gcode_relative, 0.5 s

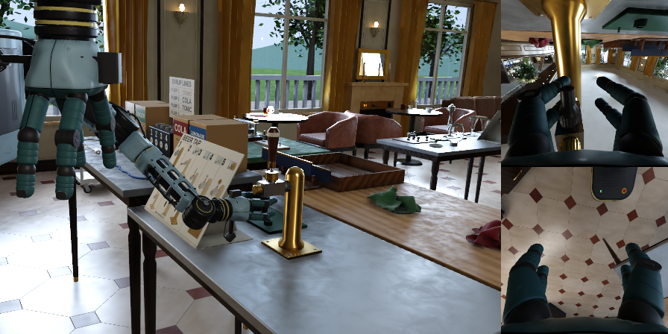R 373 -302 419, 0 0 -100, 0 100 0, 112, tips 19 -66 131, 19 66 131, -19 66 131, -19 -66 131. L 570 537 136, 74 67 -7, -67 74 0, 36, tips 19 24 131, 19 -28 132, -19 -31 132, -19 24 131. Base. Camera 582 -810 544, -4 98 -22, 100 5 4

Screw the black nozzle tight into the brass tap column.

T1 G91 G1 X-0.1 Y1.1 Z0.3
T2 G91 G1 X25.2 Y-40.7 Z-0.2 A0.2 B-0.1 C0.1 S30.8
T2 M100 (index) 0.0 -1.4 0.2
T2 M100 (middle) 0.0 -4.7 1.5
M100 (base) -0.2 0.3 0.1
